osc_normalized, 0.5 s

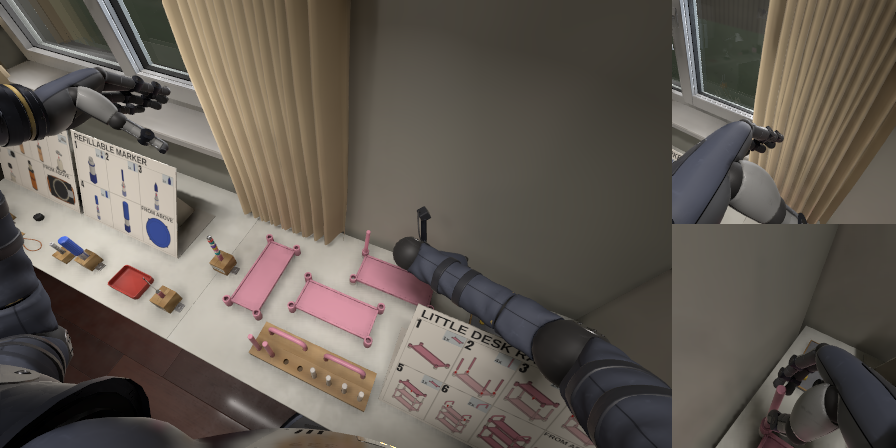R 566 -212 124, 40 -12 -91, -7 -99 10, 24, tips 15 27 125, 24 66 126, 7 66 125, -10 41 65, -22 40 58. L 465 339 581, 39 -66 -64, -90 -42 -11, 96, tips 15 12 123, 21 -106 124, 4 -106 125, -13 -107 122, -28 -104 102. Base. Camera 123 13 847, 59 10 -80, 18 -98 0

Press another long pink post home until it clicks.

[0.005, -0.020, 0.197, 0.162, 0.172, 0.234, 0.49, 0.000, 0.000, 0.000, 0.000, 0.000, 0.000, 0.000, 0.000, 0.000, 0.000, -0.007, 0.002, 0.003, -0.003, 0.007, 0.000, 0.000, 0.000, 0.000, 0.000, 0.000, -1.00, 0.000, 0.000, 0.000, 0.000, 0.000, 0.000, 0.000, 0.000, 0.000, 0.000, 0.000, 0.000, 0.000, 0.000, 0.000, 0.000, 0.000, 0.000]
